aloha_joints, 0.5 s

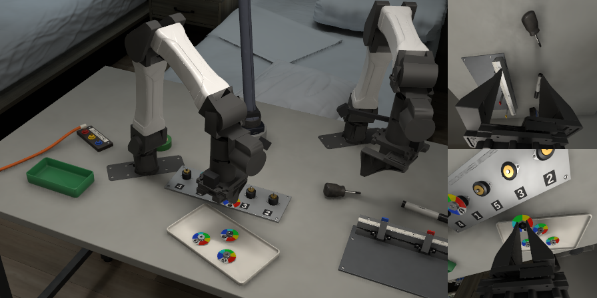R joints 27 6 113 62 91 80, 295 -137 58, 1 -2 -100, 80 60 -1, 15. L joints 17 15 83 81 89 50, 351 172 139, 1 -1 -100, -54 84 -2, 75. Camera 1203 -438 861, -78 24 -57, 27 96 3
[0.301, 0.268, 1.449, 1.411, 1.561, 0.874, 1.00, 0.470, 0.103, 1.966, 1.074, 1.595, 1.401, 0.20]

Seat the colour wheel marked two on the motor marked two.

[0.301, 0.268, 1.449, 1.411, 1.561, 0.874, 1.00, 0.711, 0.273, 1.710, 1.153, 1.606, 1.423, 0.06]
